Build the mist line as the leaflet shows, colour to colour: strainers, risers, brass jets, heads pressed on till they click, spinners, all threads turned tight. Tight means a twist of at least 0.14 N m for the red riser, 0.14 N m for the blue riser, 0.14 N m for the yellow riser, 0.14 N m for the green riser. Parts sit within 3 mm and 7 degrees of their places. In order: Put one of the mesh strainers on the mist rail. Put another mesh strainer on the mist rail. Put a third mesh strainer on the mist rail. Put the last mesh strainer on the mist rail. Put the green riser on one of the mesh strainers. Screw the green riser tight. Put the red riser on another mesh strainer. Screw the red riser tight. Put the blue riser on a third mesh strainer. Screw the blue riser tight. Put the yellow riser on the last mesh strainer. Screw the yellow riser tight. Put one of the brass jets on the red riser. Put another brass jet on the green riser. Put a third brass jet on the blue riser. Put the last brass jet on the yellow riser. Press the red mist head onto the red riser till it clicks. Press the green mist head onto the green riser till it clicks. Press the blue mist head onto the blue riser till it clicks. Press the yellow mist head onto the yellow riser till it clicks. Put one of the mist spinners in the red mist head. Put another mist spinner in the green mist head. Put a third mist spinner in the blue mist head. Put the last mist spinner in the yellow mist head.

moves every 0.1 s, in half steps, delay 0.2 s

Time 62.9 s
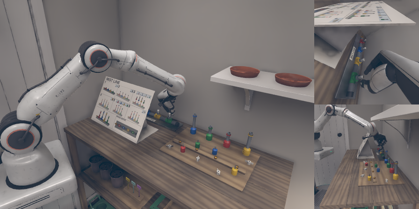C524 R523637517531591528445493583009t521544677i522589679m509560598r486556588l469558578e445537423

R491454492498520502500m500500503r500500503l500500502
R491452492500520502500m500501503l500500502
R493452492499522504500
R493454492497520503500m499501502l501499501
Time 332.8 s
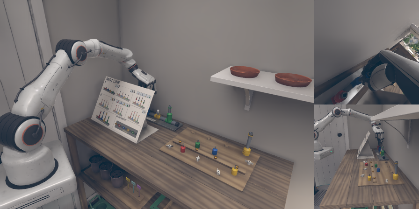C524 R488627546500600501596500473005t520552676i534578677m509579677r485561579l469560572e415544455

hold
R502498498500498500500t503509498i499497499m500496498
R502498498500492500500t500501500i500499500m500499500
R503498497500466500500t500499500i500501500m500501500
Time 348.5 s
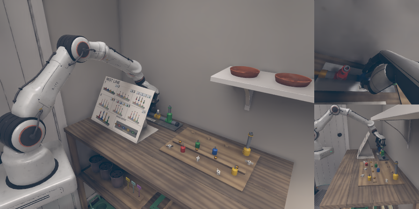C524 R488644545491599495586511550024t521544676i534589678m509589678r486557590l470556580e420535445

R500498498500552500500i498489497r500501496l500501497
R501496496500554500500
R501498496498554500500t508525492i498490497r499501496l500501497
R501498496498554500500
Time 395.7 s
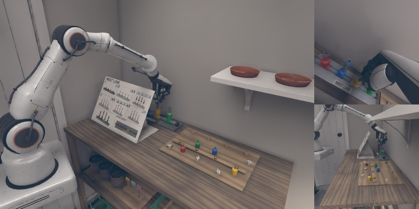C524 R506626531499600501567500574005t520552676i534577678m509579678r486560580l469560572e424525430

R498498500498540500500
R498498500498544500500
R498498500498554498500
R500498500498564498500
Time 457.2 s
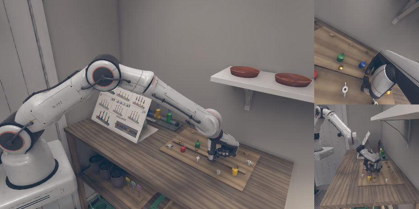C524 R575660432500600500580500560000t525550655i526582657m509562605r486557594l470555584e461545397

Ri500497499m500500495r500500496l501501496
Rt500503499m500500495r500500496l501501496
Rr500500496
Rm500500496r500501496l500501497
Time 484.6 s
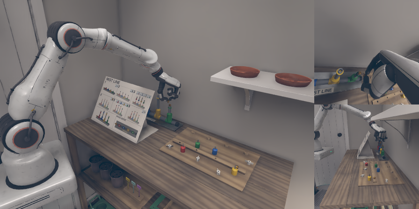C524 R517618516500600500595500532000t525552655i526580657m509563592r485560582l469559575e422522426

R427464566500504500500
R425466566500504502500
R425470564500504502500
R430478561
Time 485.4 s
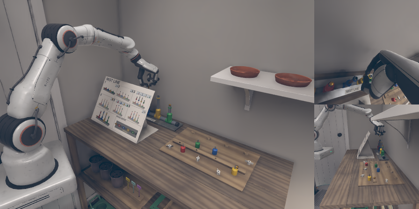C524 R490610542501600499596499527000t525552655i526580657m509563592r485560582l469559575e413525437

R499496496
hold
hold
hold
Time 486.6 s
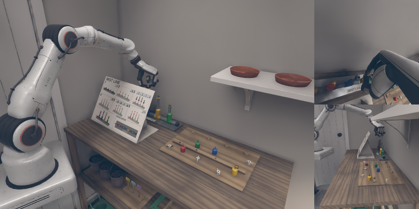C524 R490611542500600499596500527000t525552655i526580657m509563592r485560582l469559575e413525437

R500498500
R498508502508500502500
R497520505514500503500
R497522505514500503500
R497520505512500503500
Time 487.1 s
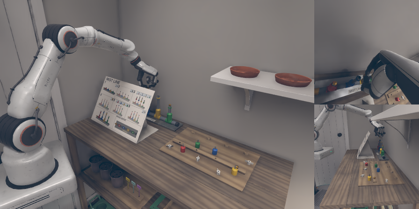C524 R490613543499600503596500527000t525552655i526580657m509563592r485560582l469559575e413525437

R498516502508500502500
R500514498
R501514496
R498512498
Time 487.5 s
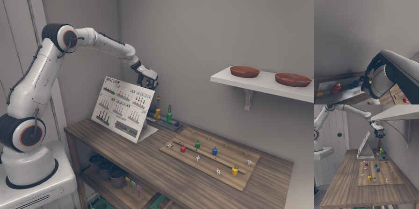C524 R489618544497599510596500527000t525552655i526580657m509563592r485560582l469559575e413525436

R498506498t500503499i500497499
Rt500502499i500498499m500500502r500500501l501499501
Rm500499503r500499502l501499502
Rm500499503r500499502l501499502
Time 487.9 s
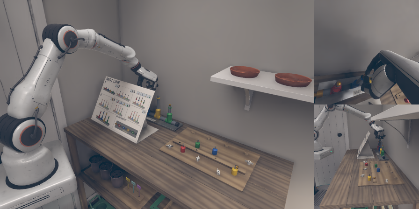C524 R489619544497599510596500527000t525552654i526580657m509563592r485560582l469559575e414525436

hold
Rt500501500i500499500m500501499r500500499l500500499
R501498496500498500500t500499500i500501500m500501498
Ri500502500r500501499
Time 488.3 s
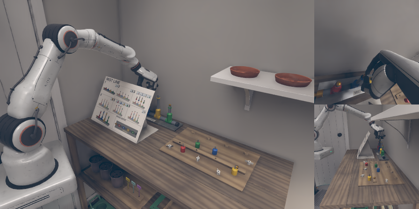C524 R489619544497599510596500527000t524552654i526580656m509562595r486559584l469558577e414525436

R500498498500496500500t500498500i500503500
Rt500497500i499503500
R498492498502496500500t500497500i499503500m500500501r500500501l500500501
R498474498m500499506r500498504l501498503
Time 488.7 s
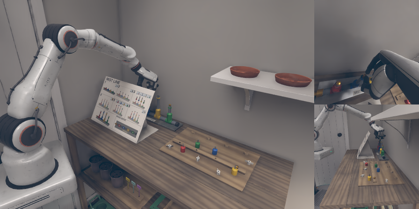C524 R489620544497599510596500529001t524551655i526582657m509563593r486560583l469558575e414525436

R503456495m500499507r500498506l501498504
R519454486500502498500m500501506r500499507l501498504
R540460474m499501505r500499506l501499504
R563470456500504498500r500500503
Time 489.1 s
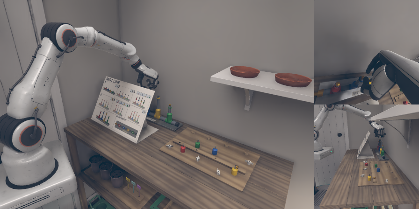C524 R490614544497599510595500531004t524548655i525585657m509562599r486558588l469556579e413524435

R578478441500506498500m500500503r500500502l501500502
R580488431498508498500m500500503l500501502
R577498424497510497500
R570510421496514499500m500500502
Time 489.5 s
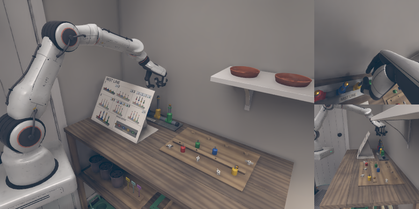C524 R507608532499599510596498526005t524548655i525585657m509562604r486557593l470555583e417522429

R567516416496516499500
R563522415494516499500
R562526413494516499500
R557528414496514499500
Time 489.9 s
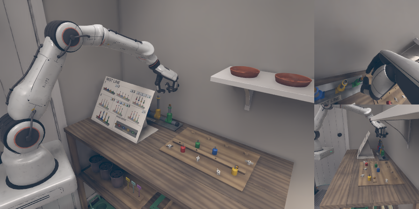C524 R520611517500600508599499517005t524548655i525585657m509562605r486557593l469556584e421522426

R555526414496514499500
R554524409496514499500
R554524409498514500500
R552522411500512500500
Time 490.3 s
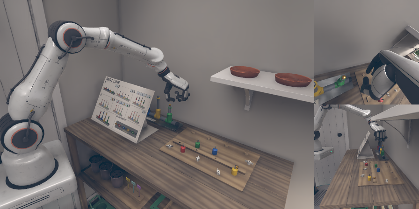C524 R533617497500600505600499506005t524548655i525585657m509562606r486557593l469556584e425522422

R550520408500510500500
R551518405502508498500
R549518404502508498500
R551520406502510498500
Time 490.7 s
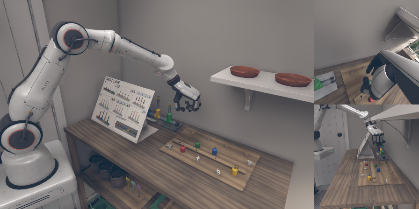C524 R545622478500600505600500498005t524548655i525585657m509562606r486557593l469556584e430522417

R552522411500510498500
R554526411500512500500
R555528414498512500500
R557530416496512499500
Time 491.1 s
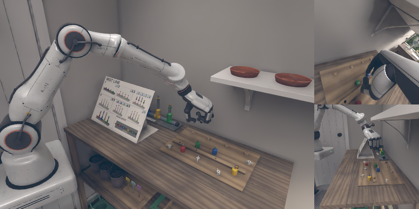C524 R558628455500600507599501490005t524548655i525585657m509562606r486557593l469556584e437524410

R558532418496512499500
R560532419496514499500
R562534419496514499500
R564536422494512499500
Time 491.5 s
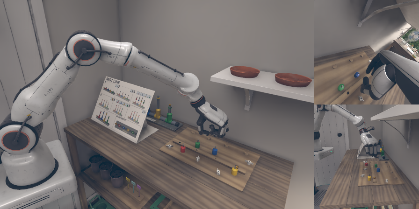C524 R569635439500600505598501482005t524548655i525585657m509562606r486557593l469556584e444528407

R563536425494512499500
R566534428494510499500
R566534432494508499500
R551534454
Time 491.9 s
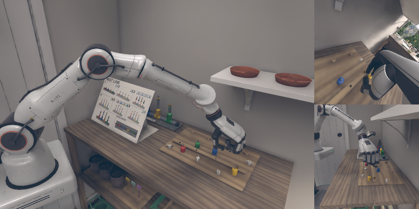C524 R585644420499600502596502473005t524548655i525585657m509562606r486557593l469556584e457541403

R529528480497500495500
R513514495
R504502501
hold
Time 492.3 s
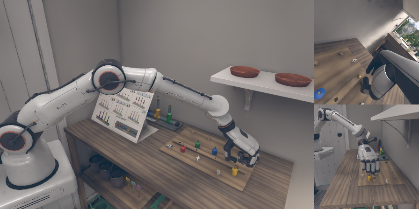C524 R593650413499600500596501471005t524548655i525585657m509562606r486557593l469556584e463550401

hold
hold
hold
hold
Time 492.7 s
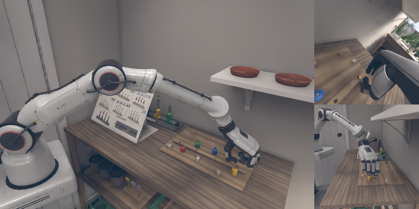C524 R593651413500600499596500471005t524548655i525585657m509562606r486557593l469556584e464550401

hold
hold
R495498503
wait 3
R500518508
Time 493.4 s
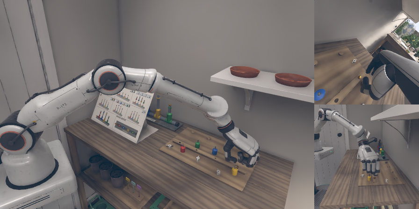C524 R593651413500600499596500471005t524548655i525585657m509562606r486557593l469556584e463550401

R501540515
R501544515
R500530508
R499512504
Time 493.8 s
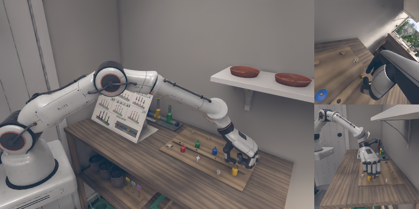C524 R593655415500600500596500471005t524548655i525585657m509562606r486557593l469556584e465552402

hold
hold
hold
Rt500505500i501495500
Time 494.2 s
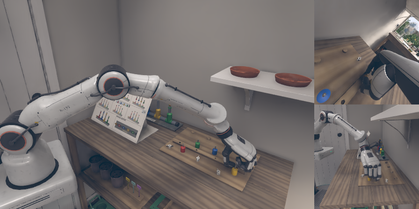C524 R593659416500600499596500471005t524548655i525585657m509562606r486557593l469556584e466555403

hold
Rt500504500i501495500
Rt500499499i500499499
Rt500501498i500497498m500500498r500500498l501500499
Rt500503498m500499495r500500496l501501496
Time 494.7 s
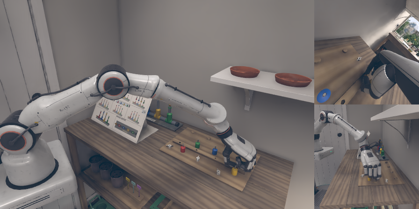C524 R593659416500600500596500471000t524551655i526582657m509562606r486557593l469556584e466555403

Ri500497499r500500496
Rm500500495r500500496l501501496
Rt501503499m500500495r500500496l501501497
Rm500500496r500501496l500501497
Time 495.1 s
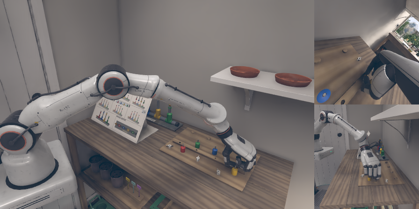C524 R593659416500600500596500471000t524551654i526580656m509561601r486557590l470557581e466555403

Rm500500496r500501496l500501497
R498496500i501497499m500500496r500501496l500501497
R498488500
R496482499m500501497r499502498
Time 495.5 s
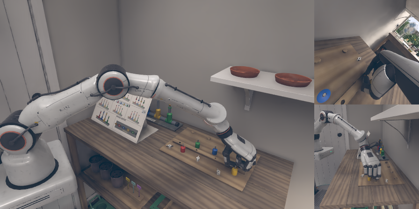C524 R593659416500600499596500471000t524552654i526580656m509562595r486558584l470558576e466555403

R492480500
R476478505500498500500
R453472519500496500500
R435466535500494500500
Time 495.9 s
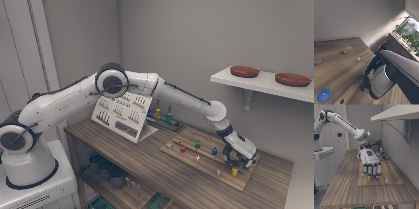C524 R593657416500600500596500471000t524552654i526580656m509563592r486560582l469559575e465553403

R428460552500492502500
R427456564500492502500
R430456571500490502500
R431458575500488502500
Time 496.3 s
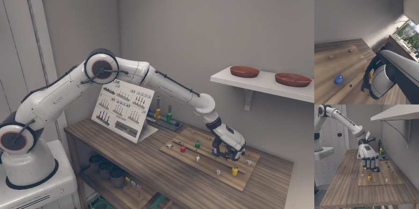C524 R579649425501600500597499476000t524552654i526580656m509563591r486560582l469559575e453537406

R434458578500488502500
R438458579502490502500
R440458579502488502500
R440458581500488502500
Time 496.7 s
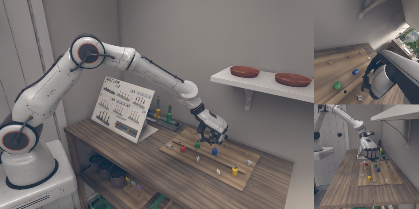C524 R566641439501600499599499483000t524552654i526580656m509563591r486560582l469559575e445530409

R442458582500488502500
R442458582501488504500
R444458582502488502500
R444458582502488502500
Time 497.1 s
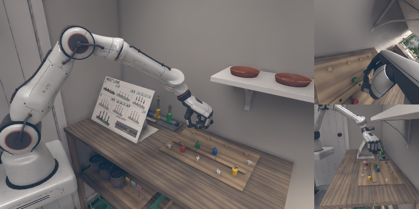C524 R552631459501600499600499493000t524552654i526580656m509563591r486560582l469559575e433523413

R443458584500488502500
R443458584500488502500
R444462582502488502500
R446460582502488500500
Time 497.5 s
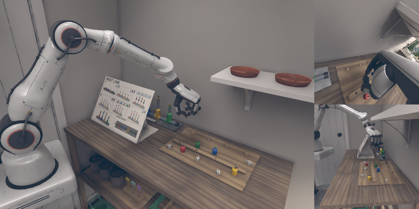C524 R541623475501600499600499500000t524552654i526580656m509563591r486560582l469559575e428521416

R446462582502488500500
R446464582502488502500
R443464584502488502500
R444466582500488502500
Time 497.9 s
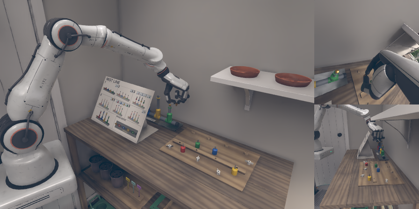C524 R530615494501600499600499509000t524552654i526580656m509563591r486560582l469559575e423519420

R443468584500486500500
R443476584502486500500
R443484584502488502500
R453502568502490502500
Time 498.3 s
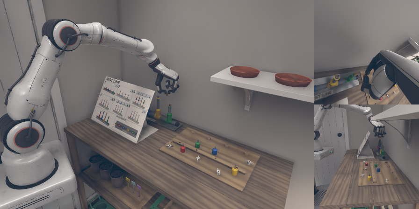C524 R517608513501600499598499518000t524552654i526580656m509563591r486560582l469559575e419521425

R473526539502494500500
R491530512
R498514500
hold
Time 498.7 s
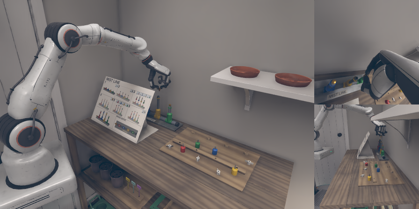C524 R508609528500600499597500525000t525552654i526580656m509563591r486560582l469559575e418524432

hold
hold
hold
hold
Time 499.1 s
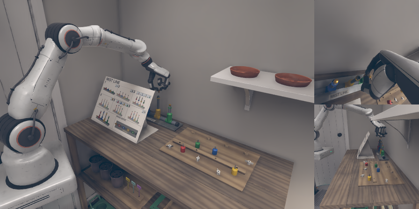C524 R507611528500600500597500525000t525552654i526580656m509563591r486560582l469559575e418524432

hold
hold
R501498496
R501498494
R501498494
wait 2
R497512503506500501500
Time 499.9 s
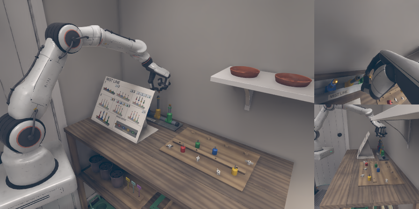C524 R508611528500600500597500525000t525552654i526580656m509563591r486560582l469559575e418524432

R496524507512500503500
R496528507512500503500
R497518505510500502500
R496514501
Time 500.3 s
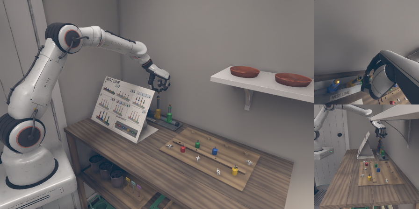C524 R507615530499600505597500525000t525552654i526580656m509563591r486560582l469559575e419524431

R498512498
R498512498
R499510496
R498506498
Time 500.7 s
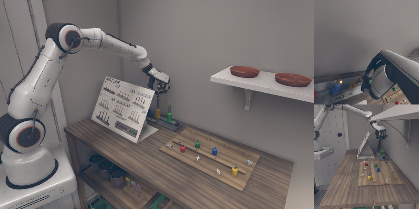C524 R507618531498600508597500525000t525552654i526580656m509563591r486560582l469559575e419524431

R500500498
hold
hold
R499498496500498500500t501503499i500498499
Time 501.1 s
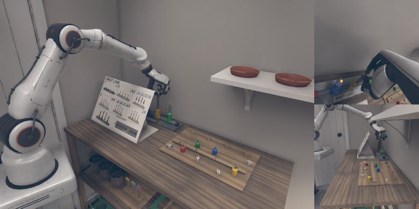C524 R507620531498600508597500525000t525552654i526580656m509563591r486560582l469559575e419524432

R499498496500496500500t500501500i500499500
Rt500499500i500501500
R500498498500498500500t500498500i500502500
R500498498500496500500t500497500i500503500
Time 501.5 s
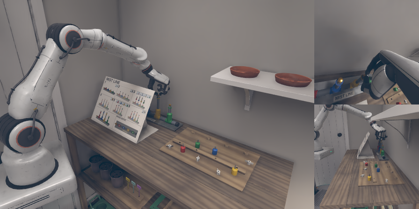C524 R507620530498600508596500527000t525552654i526580656m509563591r486560582l469559575e419524431

R500492498i500504500m500499504r500499503l500499502
R499476496502498500500i499503500m500499508r501497505l500498505
R501456494m500500509r501496505l500499505
R512450484500504500500m499500508r500497505l500501504
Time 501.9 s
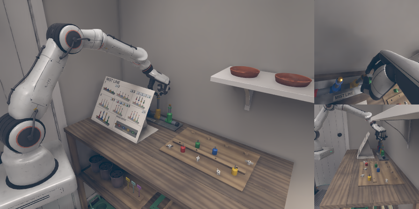C524 R507619531498600507596500529002t525549654i526583656m509562592r486559583l469558575e419524431

R525458470498508500500m499500503r500500503l501500502
R546476448498512500500m500500503r500500503l500500502
R562488429498516500500m500500503r500500502l500499502
R563500417498518500500r500500502
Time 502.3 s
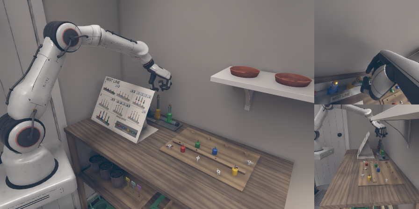C524 R511610526498600507597500525004t525548654i525585656m509561602r486556590l469557581e419522428

R558504412498518500500r500501502l501499501
R545504405496520499500l501499501
R530506400496520499500r499501502l501499501
R514506397496520499500l500499501
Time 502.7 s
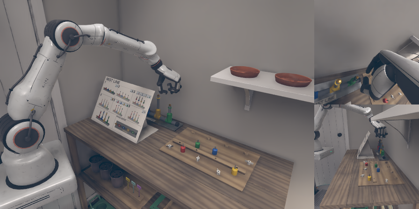C524 R524610508499600506599500512004t525548654i525585657m509561605r486556592l469556583e422520422

R502510396496520499500l500500501
R495522401496518499500
R492538412496516501500
R494548441496510501500
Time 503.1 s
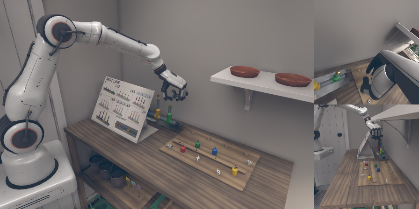C524 R527612486500600505600500497004t525548654i525585657m509561605r486557594l469556585e418515413

R496544472496504499500
R498528489
hold
R498496500
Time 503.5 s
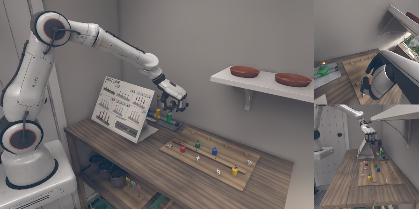C524 R526621475500600503600500491004t525548654i525585657m509561605r486557594l469556585e418515412

hold
hold
hold
R498500500
